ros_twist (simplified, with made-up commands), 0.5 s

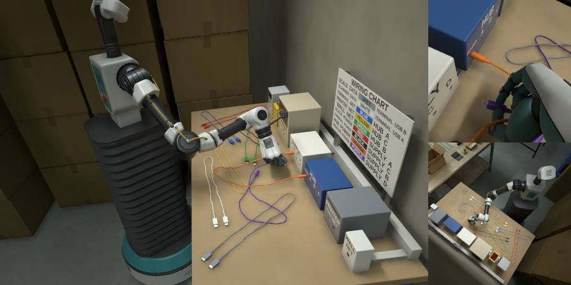R 399 -612 897, 36 -2 -93, -49 -86 -17, 2, tips 17 33 107, 19 55 110, 7 45 63, -10 43 56, -22 42 51. Base. Camera -322 -1330 1658, 42 73 -53, 83 -55 -10

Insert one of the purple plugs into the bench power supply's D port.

twist: {linear: {x: 0.044, y: -0.035, z: -0.033}, angular: {x: -0.01, y: -0.04, z: -0.11}}
gripper: {position: 0.000}
thumb: {thumb_x: 0.000, thumb_y: 0.000, thumb_z: 0.000}
index: {index_x: 0.000, index_y: 0.000, index_z: 0.000}
middle: {middle_x: 0.000, middle_y: 0.000, middle_z: 0.000}
ring: {ring_x: 0.000, ring_y: 0.000, ring_z: 0.000}
little: {little_x: 0.000, little_y: 0.000, little_z: 0.000}
cmd_vel: {linear: {x: 0.000, y: 0.000}, angular: {z: 0.000}}
